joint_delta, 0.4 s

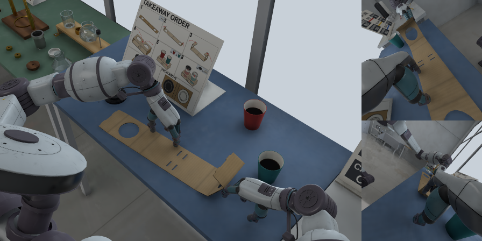R joints 86 75 -51 113 133 -63 -67, 590 -256 49, 0 36 -93, -1 93 36, 52, tips 21 9 153, 21 108 155, 9 54 93. L joints 101 46 -59 108 94 -78 -33, 679 102 26, 0 7 -100, -1 100 7, 53, tips 22 -7 153, 21 -108 154, 8 -55 93. Torso joints 269. Base. Camera 9 -501 1067, 54 42 -73, 62 -79 0

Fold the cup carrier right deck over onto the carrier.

R499478490518556561481501t500500500i500500500m500500500 L503497493500491493505501t500500500i501499500m500500500 T499 B500500500
